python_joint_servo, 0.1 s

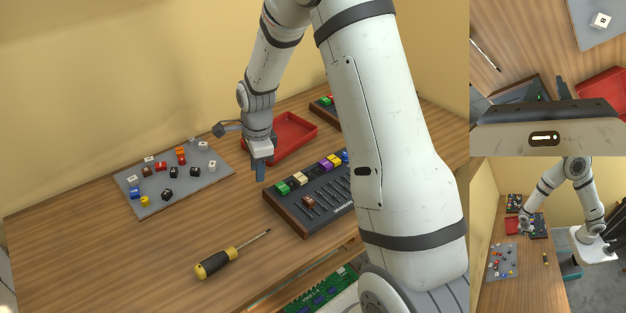R joints 13 34 115 0 31 -83, 527 -106 923, 0 0 -100, 94 -34 0, 33. Torso joints 567. Base. Camera 3 267 1541, 65 -38 -66, -55 -83 -6
arm.servo_j([0.222, 0.601, 2.007, -0.001, 0.533, -1.447])
arm.gripper.move(0.033)
torso.move(0.567)
base.move(0.000, 0.000, 0.000)

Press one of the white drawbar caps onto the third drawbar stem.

arm.servo_j([0.155, 0.696, 1.824, 0.000, 0.621, -1.223])
